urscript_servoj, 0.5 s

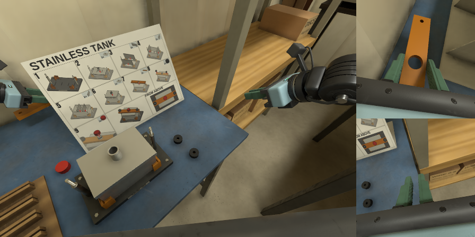R joints 119 74 -96 127 -113 46 32, 520 -262 151, 63 37 -68, 50 -87 0, 13. L joints 94 60 -72 62 -57 54 -62, 657 432 73, 52 -56 -64, -73 -68 0, 44. Torso joints 427. Base. Head -5 50. Camera 180 -6 466, 64 -6 -77, -9 -100 0
servoj([2.0766, 1.2933, -1.6686, 2.2106, -1.9644, 0.8005, 0.5590]) # right
rq_move(226) # right
servoj([1.6417, 1.0412, -1.2581, 1.0830, -0.9872, 0.9453, -1.0773]) # left
rq_move(154) # left
set_torso([0.427])
set_base([0.000, 0.000, 0.0000])
set_head([-0.0886, 0.8720])

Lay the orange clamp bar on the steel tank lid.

servoj([2.0769, 1.2988, -1.6684, 2.2154, -1.9648, 0.8002, 0.5587]) # right
servoj([1.6448, 1.0592, -1.2551, 1.1062, -0.9869, 0.9482, -1.0682]) # left
rq_move(177) # left
set_base([-0.002, -0.001, 0.0036])
